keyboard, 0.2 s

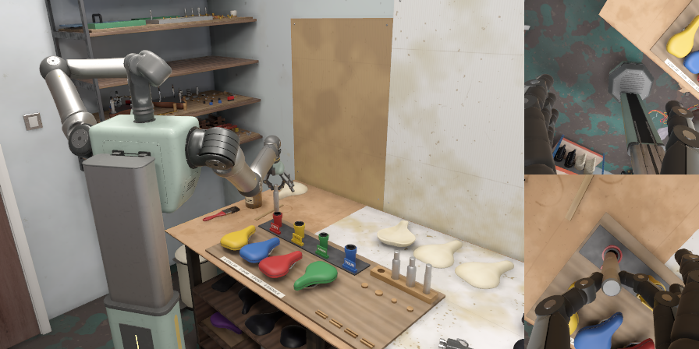R 23 834 1959, 4 98 18, 100 -2 -8, 14, tips 0 -17 144, 23 79 145, 0 14 146, -23 79 145. L -517 522 1824, 0 100 0, 96 0 -29, 126, tips 0 76 145, 23 -74 147, 0 -74 147, -23 -74 147. Base. Camera 1059, -2 36 93, 100 5 0

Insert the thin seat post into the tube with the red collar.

R> x14
